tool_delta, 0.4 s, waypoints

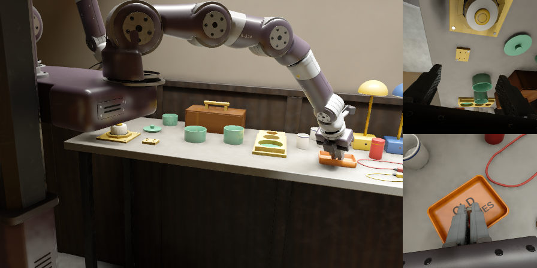R 446 355 1023, 41 78 47, 75 0 -66, 9. L -242 234 1186, 46 89 -2, 26 -12 96, 90. Base. Camera 379, 1 28 96, 100 -4 0

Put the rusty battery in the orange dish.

R500500499500500500517 L500500500500500500500 B500500500
